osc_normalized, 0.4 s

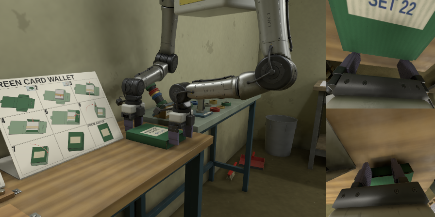R 273 -162 32, 0 -1 -100, -91 -41 0, 50. L 178 52 32, 0 1 -100, -91 -41 0, 94. Base. Camera 737 812 363, -52 -82 -23, -85 53 1

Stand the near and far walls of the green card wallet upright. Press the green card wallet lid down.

[0.015, -0.045, 0.014, -0.009, -0.007, -0.005, -0.92, -0.014, 0.043, 0.017, 0.000, 0.000, 0.000, -0.99, 0.000, 0.000, 0.000]
